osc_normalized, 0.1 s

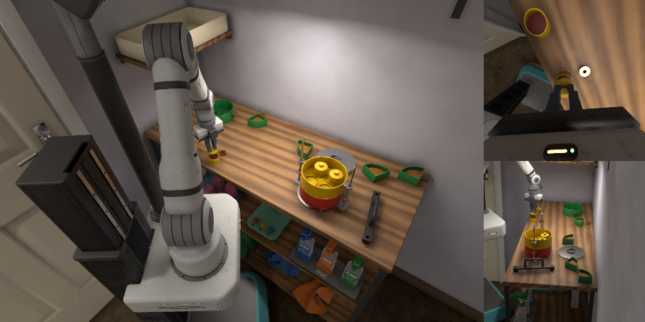R 56 459 78, -1 0 -100, 82 58 -1, 14. Base. Camera 236 -379 810, -5 72 -70, 100 0 -7

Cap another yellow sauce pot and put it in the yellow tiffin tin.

[0.000, 0.000, 0.000, 0.000, 0.000, 0.000, 1.00, 0.000, 0.000, 0.000]
